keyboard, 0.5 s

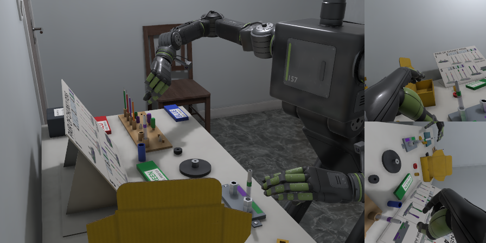R -113 412 1133, -61 75 -25, 37 -1 -93, 12, tips 15 28 125, 15 65 125, 6 44 74, -10 40 66, -22 39 60. L 219 477 698, -72 61 32, 69 66 30, 96, tips 15 12 123, 21 -106 124, 4 -106 125, -13 -107 122, -28 -104 102. Base. Camera 600, 0 40 92, 100 1 0

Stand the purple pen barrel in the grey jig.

R> a12 f25 w14 index 1 0 0
